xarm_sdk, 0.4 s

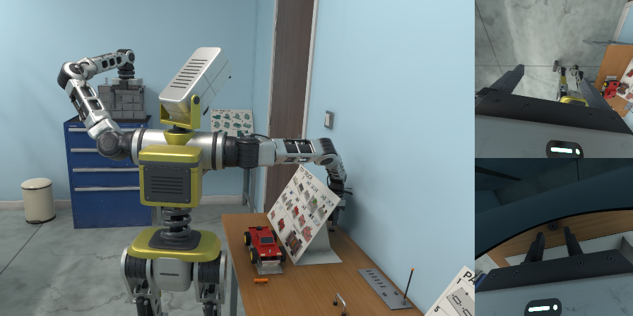R 387 -610 54, 0 0 -100, -98 -18 0, 38. L 420 313 518, 0 0 -100, 0 -100 0, 110. Base. Camera -1026 -243 721, 96 5 -27, 6 -100 4
right.set_servo_cartesian([387.0, -609.6, 54.2, -179.9, 0.2, -79.6])
right.set_gripper_position(291)
left.set_servo_cartesian([420.4, 312.5, 517.9, -180.0, 0.0, 0.0])
left.set_gripper_position(850)
base.move(0.0, 0.0, 0.0)

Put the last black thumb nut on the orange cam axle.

right.set_servo_cartesian([389.6, -612.0, 24.4, -180.0, 0.2, -79.6])
left.set_servo_cartesian([420.6, 312.4, 517.9, -180.0, 0.0, 0.0])
